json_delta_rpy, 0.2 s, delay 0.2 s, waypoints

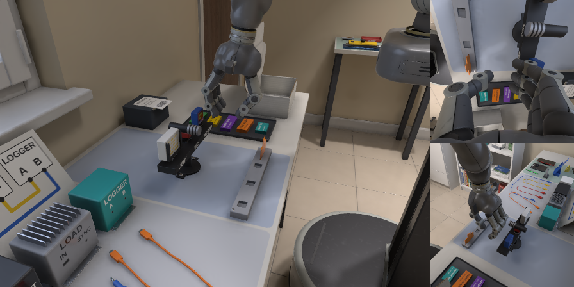R 479 293 152, 15 4 -99, 97 17 15, 36, tips 0 -31 176, 30 28 178, 0 28 178, -30 28 178. Base. Camera 144 963 477, 43 -75 -50, -87 -49 -1

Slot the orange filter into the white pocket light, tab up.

{"arm": {"position": {"x": -75.1, "y": -27.3, "z": -40.0}, "rotation": {"roll": 0.0, "pitch": -0.5, "yaw": 0.3}, "thumb": {"thumb_x": 0.0, "thumb_y": 0.2, "thumb_z": -0.1}, "index": {"index_x": 0.0, "index_y": -0.3, "index_z": 0.2}, "middle": {"middle_x": 0.0, "middle_y": 0.3, "middle_z": -0.1}, "ring": {"ring_x": 0.0, "ring_y": 0.3, "ring_z": 0.1}}, "base": {"forward": 0.6, "left": 0.0, "turn_left": 0.0}}
